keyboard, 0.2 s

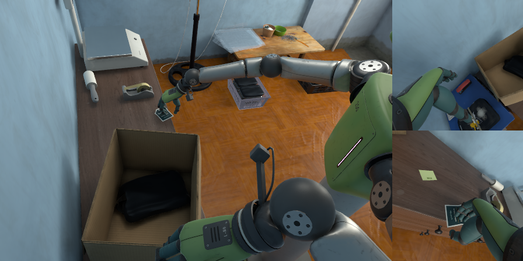R -40 909 920, 5 100 1, -100 5 -6, 35, tips 15 22 124, 21 72 125, 4 72 125, -13 73 122, -28 75 109. L 49 483 148, 0 100 0, 100 0 9, 96, tips 15 12 123, 21 -106 124, 4 -106 125, -13 -107 122, -28 -104 102. Camera 925, 7 74 66, 100 -9 0

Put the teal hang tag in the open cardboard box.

R> f1 x1
